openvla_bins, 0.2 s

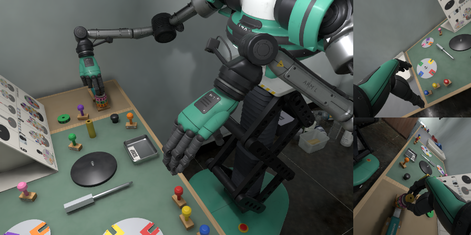R -314 -110 1079, 2 80 59, 37 54 -75, 17, tips 15 29 124, 24 63 125, 6 60 125, -10 43 56, -22 42 50. L 37 65 528, 3 80 60, 89 -30 35, 96, tips 15 12 123, 21 -106 124, 4 -106 125, -12 -107 122, -28 -104 102. Base. Camera 640, -2 -80 -60

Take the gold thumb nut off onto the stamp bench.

128 128 128 126 72 86 7 128 128 128 128 128 128 128 128 128 128 128 128 128 128 128 128 128 128 128 128 128 255 128 128 128 128 128 128 128 128 128 128 128 128 128 128 128 128 128 128
